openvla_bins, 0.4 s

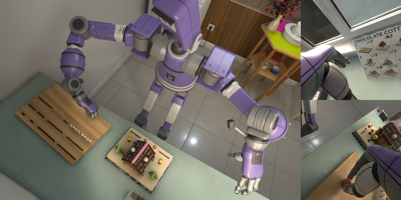R -330 88 1122, -21 69 69, 92 38 -9, 3, tips 15 34 125, 16 60 125, 7 44 73, -10 40 65. L 287 249 687, -15 55 82, -3 -83 55, 96, tips 15 12 123, 21 -106 124, 4 -106 125, -13 -107 122. Base. Camera 1057, 14 -55 -82

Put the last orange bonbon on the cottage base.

128 127 126 128 128 128 0 128 132 127 128 124 127 128 128 125 128 128 126 128 128 128 128 128 128 255 128 128 128 128 128 128 128 128 128 128 128 128 128 128 128
